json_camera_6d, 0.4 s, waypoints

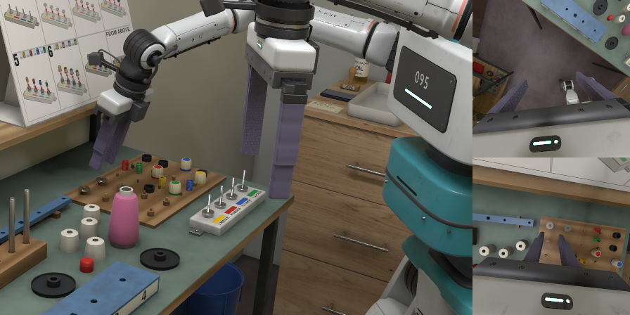R -271 5 1598, -38 81 46, 43 -28 86, 37. L 34 10 976, -11 93 36, -23 -37 90, 128. Camera 696, 11 -93 -36
{"right": {"position": [-0.271, 0.005, 1.598], "rotation": [-0.819, -0.520, 0.243, 0.434, -0.282, 0.856], "gripper": 0.037}, "left": {"position": [0.034, 0.010, 0.976], "rotation": [-0.968, -0.016, -0.252, -0.229, -0.372, 0.900], "gripper": 0.128}}

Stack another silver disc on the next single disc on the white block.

{"right": {"position": [-0.312, 0.031, 1.620], "rotation": [-0.804, -0.550, 0.228, 0.434, -0.278, 0.857], "gripper": 0.037}, "left": {"position": [0.034, 0.010, 0.976], "rotation": [-0.968, -0.015, -0.252, -0.229, -0.372, 0.900], "gripper": 0.128}}
